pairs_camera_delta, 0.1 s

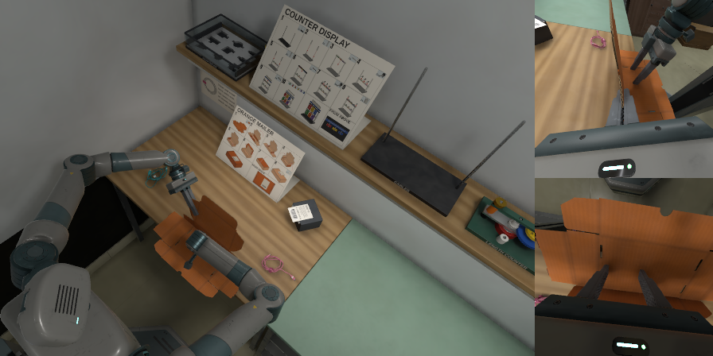R -248 346 1525, 2 43 90, -77 -57 29, 70. L -306 148 1531, 40 90 18, -56 40 -72, 2. Base. Camera 2308, 11 -56 -82

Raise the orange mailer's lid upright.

R: position x=+0 y=+7 z=+9 rotation rx=-0.5 ry=+0.8 rz=+0.4 grip=+1 | L: position x=-13 y=+16 z=-5 rotation rx=+2.3 ry=+2.0 rz=-0.5 grip=+1 | base forward=+0 left=+0 turn_left=+0.0
